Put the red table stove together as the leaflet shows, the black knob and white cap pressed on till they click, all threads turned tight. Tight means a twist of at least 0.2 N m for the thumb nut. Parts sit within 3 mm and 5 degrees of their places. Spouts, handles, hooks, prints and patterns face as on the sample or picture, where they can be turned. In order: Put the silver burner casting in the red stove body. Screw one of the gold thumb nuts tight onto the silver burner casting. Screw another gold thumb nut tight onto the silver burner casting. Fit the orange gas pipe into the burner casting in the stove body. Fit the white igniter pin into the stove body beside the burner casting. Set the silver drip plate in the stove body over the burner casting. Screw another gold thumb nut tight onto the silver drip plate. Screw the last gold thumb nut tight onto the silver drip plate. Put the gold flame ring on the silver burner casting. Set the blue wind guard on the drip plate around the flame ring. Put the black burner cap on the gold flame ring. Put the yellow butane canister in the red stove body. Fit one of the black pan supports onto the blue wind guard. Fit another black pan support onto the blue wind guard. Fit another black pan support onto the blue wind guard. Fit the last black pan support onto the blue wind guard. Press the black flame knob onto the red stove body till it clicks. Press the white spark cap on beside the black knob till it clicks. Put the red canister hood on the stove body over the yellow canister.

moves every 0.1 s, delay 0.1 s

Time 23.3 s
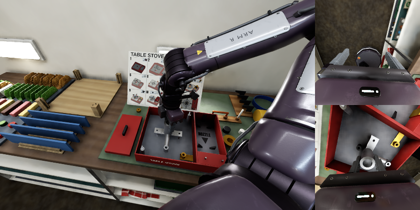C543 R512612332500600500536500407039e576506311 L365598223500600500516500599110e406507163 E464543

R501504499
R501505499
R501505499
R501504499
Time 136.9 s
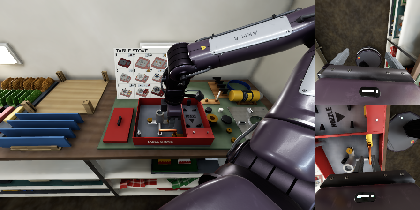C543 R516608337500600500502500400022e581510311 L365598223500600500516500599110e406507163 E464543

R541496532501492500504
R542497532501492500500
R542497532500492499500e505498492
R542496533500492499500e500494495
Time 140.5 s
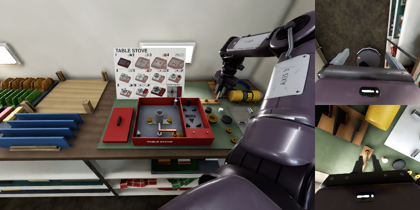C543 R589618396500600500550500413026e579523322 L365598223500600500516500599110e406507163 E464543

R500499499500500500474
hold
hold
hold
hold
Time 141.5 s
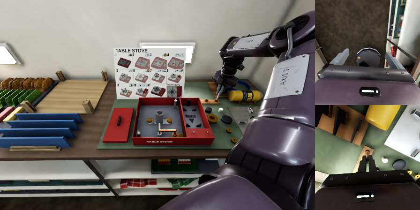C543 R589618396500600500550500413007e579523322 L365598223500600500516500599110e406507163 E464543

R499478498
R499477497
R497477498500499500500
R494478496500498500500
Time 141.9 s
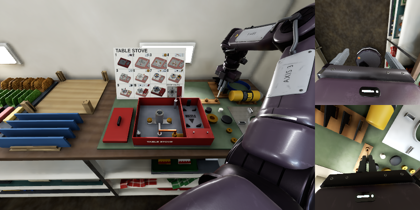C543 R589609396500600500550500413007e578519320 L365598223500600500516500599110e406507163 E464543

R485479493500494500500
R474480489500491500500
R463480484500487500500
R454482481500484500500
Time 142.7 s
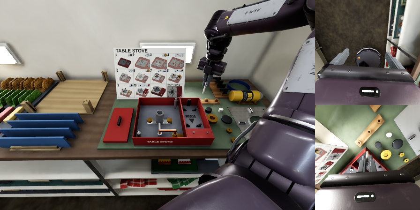C543 R558595384500600501579500438007e575505310 L365598223500600500516500599110e406507163 E464543

R449503480500482500500e497502504
R449506480500483501500e495504507
R449507479500483501500e491504510
R449508479500482500500e487504512
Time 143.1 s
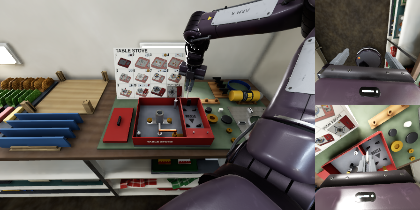C543 R535597376500600501592500462007e574506312 L365598223500600500516500599110e406507163 E464543

R449508480500482500500e484506515
R450509480499483500500e482508517
R453509482500484501500e479506515
R459510483500486501500e480508515
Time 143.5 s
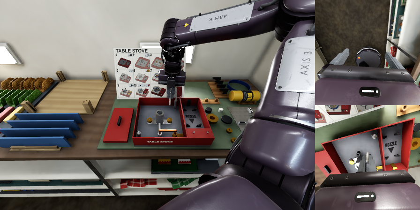C543 R513601367501600500599499488007e568508318 L365598223500600500516500599110e406507163 E464543

R473514489500491501500e486510513
R488517495500495501500e491509510
R497511498
hold
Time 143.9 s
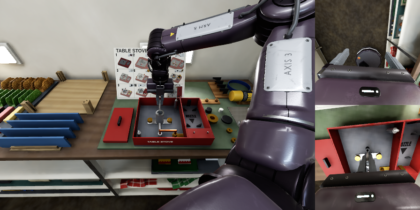C543 R502607363500600500600500501007e562512323 L365598223500600500516500599110e406507163 E464543

hold
hold
hold
hold
R502500501
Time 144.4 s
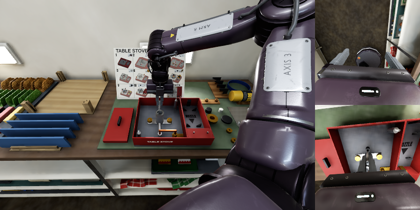C543 R502607363500600501600500500007e562512323 L365598223500600500516500599110e406507163 E464543

hold
hold
hold
R501501500
R502503500
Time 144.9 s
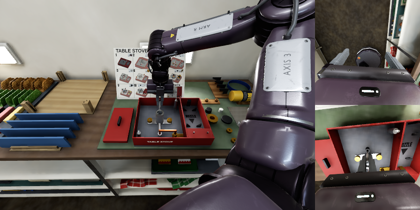C543 R502608363500600500600500500007e562512323 L365598223500600500516500599110e406507163 E464543

R502504500
R501505499
R501505499
R501505499
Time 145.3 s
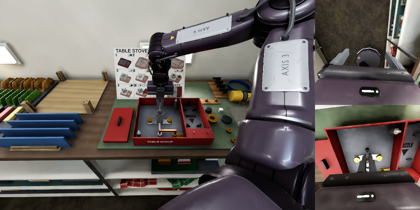C543 R503610363500600500600500500007e562513323 L365598223500600500516500599110e406507163 E464543

R501505499
R501505499
R501505500
R501505500
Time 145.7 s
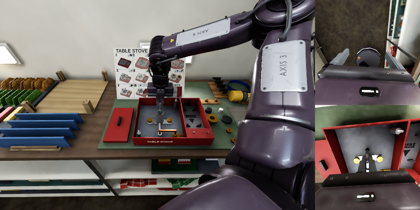C543 R503612363500600500600500500007e562514324 L365598223500600500516500599110e406507163 E464543

R501505500
R501505500
R501505500500501500500
R501505500
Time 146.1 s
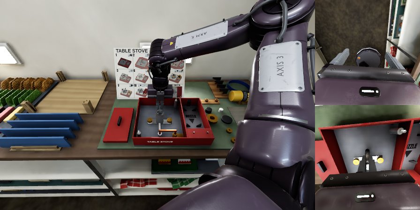C543 R503615363500600500600500500007e561515325 L365598223500600500516500599110e406507163 E464543

R501505500
R502505500
R502505500
R501505500
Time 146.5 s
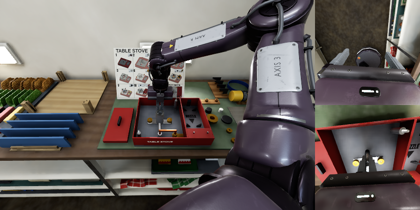C543 R503617363500600500600500499007e561516326 L365598223500600500516500599110e406507163 E464543

hold
hold
R501501500500499500513
hold
hold
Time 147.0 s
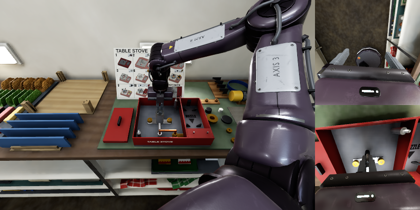C543 R503618364500600500600500500007e560516326 L365598223500600500516500599110e406507163 E464543

hold
R501497499
R501487499
R502476499
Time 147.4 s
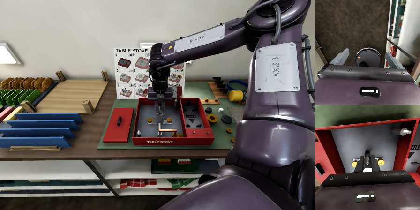C543 R503618363500600500600500500020e561516326 L365598223500600500516500599110e406507162 E464543

R503466499
R508464498
R522474498
R536487497
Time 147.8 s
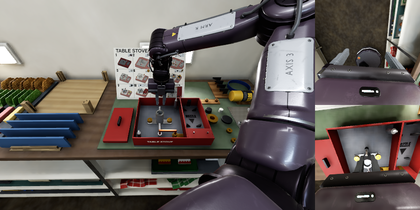C543 R504605363500600500600500500020e563511321 L365598223500600500516500599110e406507163 E464543

R547498496
R553504496500500500540
R555506496500500499540e534506481
R555506495500500499540e529502477
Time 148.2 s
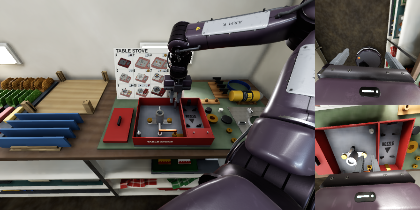C543 R523602362500600500600500500020e579513315 L365598223500600500516500599110e406507163 E464543

R554506495500500499540e524498475
R554506495500500500540e521497474
R554506495500500500540e520498474
R555506495500500499540
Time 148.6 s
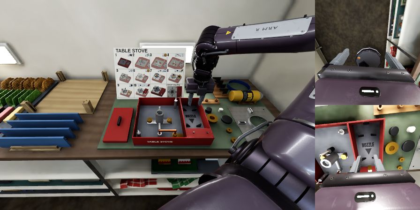C543 R544605361500600500600500500037e591513304 L365598223500600500516500599110e406507163 E464543

R555506495500500499540
R555506495500500499540
R554506495500500499540e509500482
R554506495500500500533
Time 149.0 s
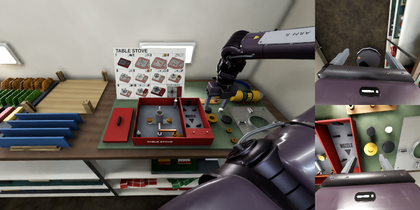C543 R567608359500600500600500501069e598513293 L365598223500600500516500599110e405507163 E464543

R554506495500500500500
R555506495
R554506495
R554505495
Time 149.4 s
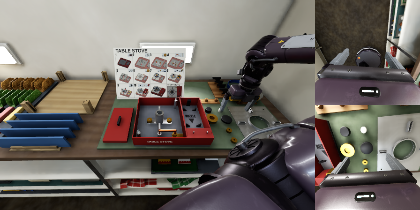C543 R594611357500600500600500501110e600512287 L365598223500600500516500599110e405507163 E464543

R554505495
R553506495
R549507495
R541509496
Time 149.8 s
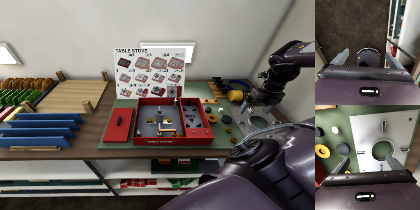C543 R618614355500600500600500501110e600513287 L365598223500600500516500599110e405507163 E464543

R525514497
R511515498
R503509499
hold
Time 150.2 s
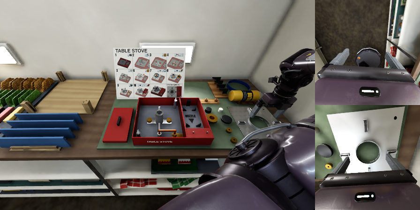C543 R630620354500600500600500501110e602517290 L365598223500600500516500599110e405507163 E464543

hold
hold
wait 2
R499499498
hold
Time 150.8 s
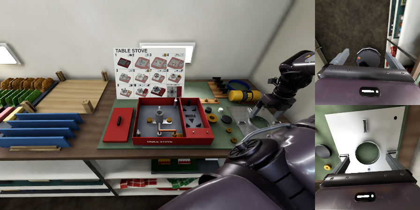C543 R630621354500600500600500501110e602517290 L365598223500600500516500599110e405507163 E464543

hold
R499505498
R500512497
R500518497
